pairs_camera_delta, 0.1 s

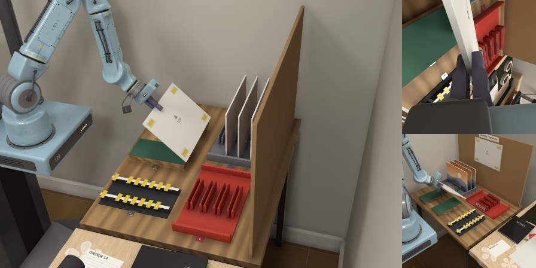R -155 -91 1782, 74 65 19, 60 -49 -63, 4. Base. Camera 1181, -4 -80 -60

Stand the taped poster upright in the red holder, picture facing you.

position x=+18 y=+3 z=-45 rotation rx=+2.7 ry=-5.4 rz=+7.1 grip=-3
